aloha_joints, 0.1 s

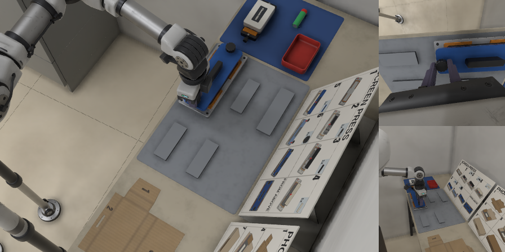R joints -32 93 97 106 89 83 164, 696 -171 52, 0 0 -100, 85 53 0, 27. Torso joints 628. Base. Camera 346 -746 1278, 21 38 -90, 81 -59 -6
[-0.566, 1.620, 1.686, 1.859, 1.554, 1.443, 2.869, 0.25, 0.628, 0.000, 0.000, 0.000]

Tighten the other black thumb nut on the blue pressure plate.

[-0.566, 1.620, 1.686, 1.859, 1.554, 1.443, 2.872, 0.38, 0.628, 0.000, 0.000, 0.000]
